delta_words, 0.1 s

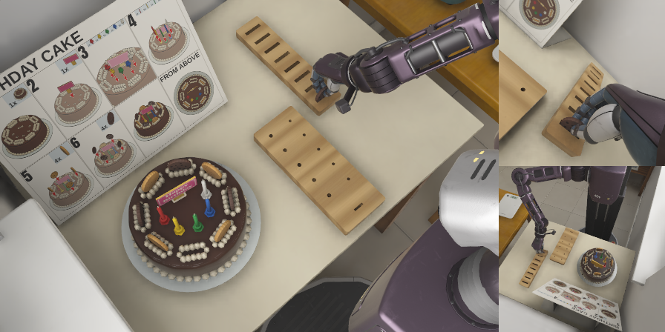R 146 949 579, -1 100 2, -65 -2 76, 3, tips 12 32 105, 20 48 105, 5 47 106, -8 34 52, -18 33 47. Base. Camera 991, -1 92 40, 100 1 0

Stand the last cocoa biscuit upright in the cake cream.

R left 1 up 14 near 1 close 3t501508498i499496499m500496497r500500498l500500499 B500500500
